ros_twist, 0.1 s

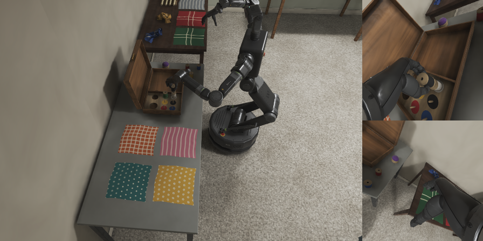R 421 -301 1123, 0 1 -100, 98 17 0, 96, tips 15 -12 123, 21 106 124, 4 106 125, -13 107 122, -28 104 102. L 517 369 937, 0 0 -100, -90 43 0, 29, tips 15 -23 124, 24 -69 125, 6 -66 125, -10 -43 56, -22 -42 51. Base. Camera -55 1702 2336, 22 -58 -78, -94 -34 -2

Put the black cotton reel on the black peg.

right_twist: {linear: {x: 0.000, y: 0.000, z: 0.000}, angular: {x: 0.00, y: 0.00, z: 0.00}}
right_gripper: {position: 0.096}
right_thumb: {thumb_x: 0.000, thumb_y: 0.000, thumb_z: 0.000}
right_index: {index_x: 0.000, index_y: 0.000, index_z: 0.000}
right_middle: {middle_x: 0.000, middle_y: 0.000, middle_z: 0.000}
right_ring: {ring_x: 0.000, ring_y: 0.000, ring_z: 0.000}
right_little: {little_x: 0.000, little_y: 0.000, little_z: 0.000}
left_twist: {linear: {x: -0.036, y: 0.143, z: 0.001}, angular: {x: 0.00, y: 0.00, z: 0.00}}
left_gripper: {position: 0.014}
left_thumb: {thumb_x: 0.000, thumb_y: 0.000, thumb_z: 0.000}
left_index: {index_x: 0.000, index_y: 0.000, index_z: 0.000}
left_middle: {middle_x: 0.000, middle_y: 0.000, middle_z: 0.000}
left_ring: {ring_x: 0.000, ring_y: 0.000, ring_z: 0.000}
left_little: {little_x: 0.000, little_y: 0.000, little_z: 0.000}
cmd_vel: {linear: {x: 0.000, y: 0.000}, angular: {z: 0.00}}
